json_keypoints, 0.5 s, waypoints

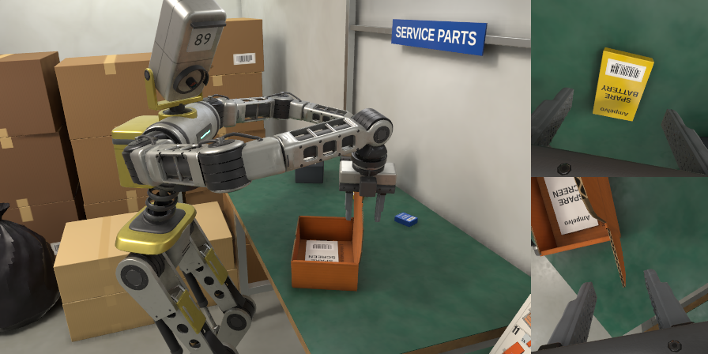R 537 -213 1034, -4 19 -98, 100 6 -3, 50. L 522 411 874, 2 17 -98, -99 14 0, 91. Base. Camera 521 -1091 1469, -20 91 -37, 98 21 -4
{"right": {"points": [541.2, -235.1, 1151.8, 501.6, -215.0, 1035.0, 571.5, -210.5, 1033.1]}, "left": {"points": [518.9, 389.9, 991.9, 466.7, 418.6, 873.9, 576.6, 402.8, 873.6]}, "base": [0.0, 0.0, 0.000]}

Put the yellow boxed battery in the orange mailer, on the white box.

{"right": {"points": [541.2, -234.8, 1151.8, 501.6, -214.7, 1035.0, 571.5, -210.2, 1033.1]}, "left": {"points": [518.6, 400.6, 936.1, 473.7, 427.6, 817.7, 569.6, 413.9, 817.9]}}
